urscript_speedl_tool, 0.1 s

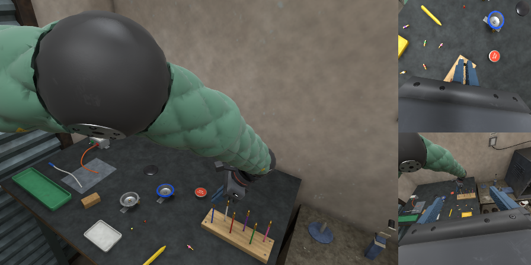R -16 167 31, 44 34 83, 89 -5 -45, 110. L 88 580 505, -49 87 8, 17 0 99, 7. Camera 727, 3 54 84, 100 -6 0

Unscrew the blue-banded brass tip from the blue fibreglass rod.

speedl(in_tool([-0.001, 0.001, -0.003, 0.00, 0.00, 0.00]), a=5) # right
rq_move(0) # right
speedl(in_tool([-0.004, -0.007, 0.001, 1.08, 0.00, -1.82]), a=5) # left
rq_move(255) # left
